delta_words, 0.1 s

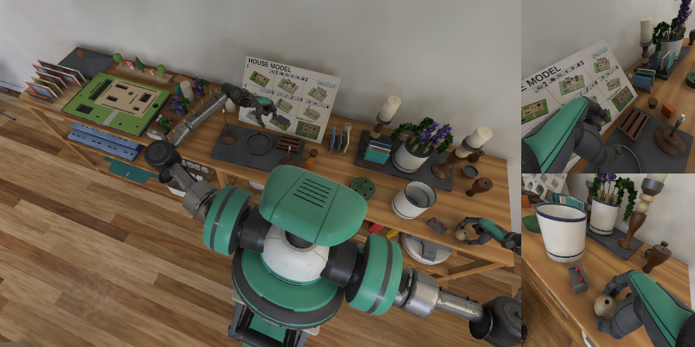R 740 1001 293, -36 93 1, 2 0 100, 37, tips 15 19 124, 24 72 125, 6 71 125, -10 40 64, -21 39 58. L 13 852 731, 25 93 -25, -72 1 -69, 29, tips 15 -16 124, 15 -77 126, 6 -44 74, -10 -41 66, -21 -39 60. Base. Camera 1815, -2 87 49, 100 2 0

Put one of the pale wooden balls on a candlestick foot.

R up 3 close 15t500510499i499494499m500497499r500500497l501501497 L right 0t500500500i500501500m500500500r500500500l500500500 B500500500
